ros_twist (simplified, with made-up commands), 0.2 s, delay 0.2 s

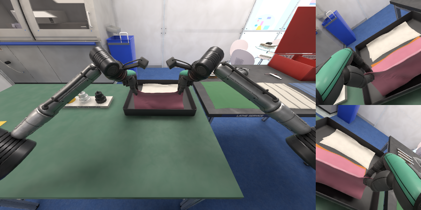R 615 -105 112, 10 13 -99, 100 -2 9, 0, tips 14 41 124, 17 51 125, 6 45 63, -10 43 56, -22 42 51. L 611 103 115, 10 -14 -98, -99 0 -10, 0, tips 15 -37 125, 17 -50 125, 7 -45 62, -10 -43 56, -22 -42 51. Base. Head 0 28. Camera 190 0 396, 75 0 -66, 0 -100 0

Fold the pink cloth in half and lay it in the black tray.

right_twist: {linear: {x: 0.051, y: 0.002, z: -0.046}, angular: {x: 0.00, y: 0.22, z: 0.04}}
right_gripper: {position: 0.000}
right_thumb: {thumb_x: 0.000, thumb_y: 0.000, thumb_z: 0.000}
right_index: {index_x: 0.000, index_y: 0.000, index_z: 0.000}
right_middle: {middle_x: 0.000, middle_y: 0.000, middle_z: 0.000}
right_ring: {ring_x: 0.000, ring_y: 0.000, ring_z: 0.000}
right_little: {little_x: 0.000, little_y: 0.000, little_z: 0.000}
left_twist: {linear: {x: 0.038, y: 0.004, z: -0.048}, angular: {x: 0.00, y: 0.23, z: 0.05}}
left_gripper: {position: 0.001}
left_thumb: {thumb_x: 0.000, thumb_y: 0.000, thumb_z: 0.000}
left_index: {index_x: 0.000, index_y: 0.000, index_z: 0.000}
left_middle: {middle_x: 0.000, middle_y: 0.000, middle_z: 0.000}
left_ring: {ring_x: 0.000, ring_y: 0.000, ring_z: 0.000}
left_little: {little_x: 0.000, little_y: 0.000, little_z: 0.000}
cmd_vel: {linear: {x: 0.000, y: 0.000}, angular: {z: 0.00}}
head: {pan: 0.00, tilt: 0.00}
